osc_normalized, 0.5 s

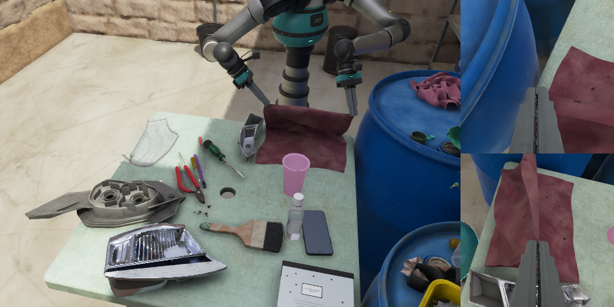R 230 -341 180, 50 46 -73, 75 -66 10, 2. L 409 -82 143, 58 -18 -80, -29 -96 0, 2. Camera 1132 -1059 886, -65 41 -64, 53 85 0

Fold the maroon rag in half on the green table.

[0.296, -0.278, -0.334, -0.483, 0.189, -0.215, 1.00, 0.225, -0.297, -0.245, 0.032, 0.077, 0.001, 1.00]
